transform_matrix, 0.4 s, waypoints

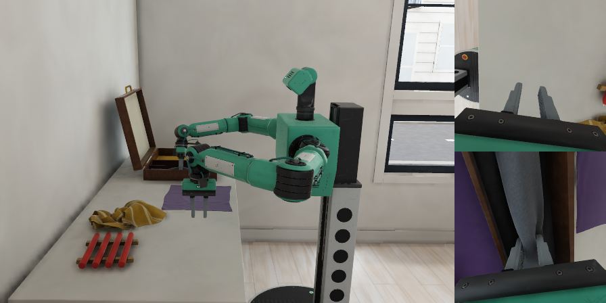R 613 -399 37, 1 33 -94, 0 94 33, 21. L 474 371 124, 0 0 -100, 100 0 0, 30. Base. Camera 405 1667 686, -2 -97 -25, -100 1 2
right matrix: -1.000 -0.003 0.010 0.613 0.000 0.944 0.331 -0.399 -0.010 0.331 -0.944 0.037; gripper: 0.021
left matrix: -0.003 1.000 0.003 0.474 1.000 0.003 -0.001 0.371 -0.001 0.003 -1.000 0.124; gripper: 0.030
base: 0.000 0.000 0.000

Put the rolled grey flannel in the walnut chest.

right matrix: -1.000 -0.003 0.010 0.613 0.000 0.944 0.330 -0.399 -0.010 0.330 -0.944 0.036; gripper: 0.038
left matrix: -0.003 1.000 0.003 0.474 1.000 0.003 -0.002 0.370 -0.002 0.003 -1.000 0.124
